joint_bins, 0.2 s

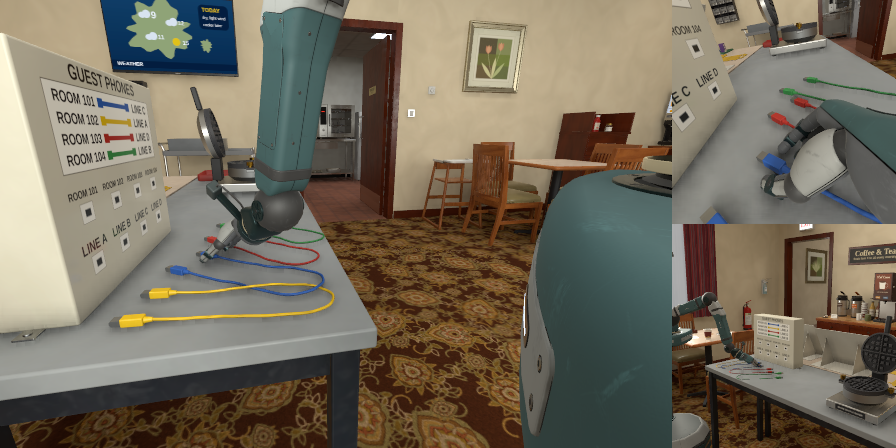R joints 12 59 105 -43 63, 699 -94 793, 64 42 -64, 54 -84 0, 20, tips 15 23 124, 15 71 126, 7 44 74. Torso joints 620. Base. Camera 153 235 1023, 56 -78 -28, -81 -59 0

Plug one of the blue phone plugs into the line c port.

128 128 128 128 128 30 128 130 128 128 126 128 128 128 128 128 128 128 128
